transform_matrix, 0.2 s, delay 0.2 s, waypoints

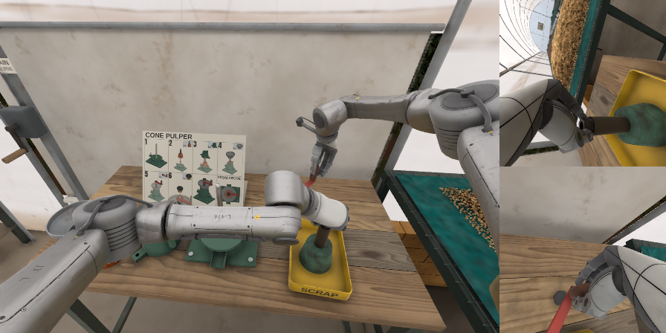R 759 -351 1041, -23 27 -93, 60 -71 -36, 19, tips 16 33 134, 25 68 135, 6 68 135, -11 63 132. L 521 -289 1047, 51 -30 -80, 48 87 -2, 9, tips 16 -33 134, 17 -68 136, 7 -49 67, -11 -47 60. Base. Head -9 36. Camera 146 -17 1537, 80 -12 -59, -15 -99 0
right matrix: 0.763 0.605 -0.227 0.759 0.646 -0.712 0.275 -0.351 0.004 -0.357 -0.934 1.041; gripper: 0.019; thumb: 0.016 0.033 0.134; index: 0.025 0.068 0.135; middle: 0.006 0.068 0.135; ring: -0.011 0.063 0.132
left matrix: -0.708 0.484 0.514 0.521 0.380 0.875 -0.301 -0.289 -0.596 -0.018 -0.803 1.047; gripper: 0.009; thumb: 0.016 -0.033 0.134; index: 0.017 -0.068 0.136; middle: 0.007 -0.049 0.067; ring: -0.011 -0.047 0.060
base: 0.000 0.000 0.000
head: -0.152 0.620

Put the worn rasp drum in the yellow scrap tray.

right matrix: 0.769 0.597 -0.228 0.758 0.639 -0.718 0.275 -0.351 0.001 -0.358 -0.934 1.042; gripper: 0.005; thumb: 0.016 0.048 0.129; index: 0.023 0.057 0.133; middle: 0.007 0.063 0.133
left matrix: -0.706 0.485 0.516 0.521 0.380 0.874 -0.301 -0.288 -0.598 -0.017 -0.802 1.047; gripper: 0.012; thumb: 0.015 -0.031 0.133; index: 0.017 -0.070 0.136
head: -0.157 0.620
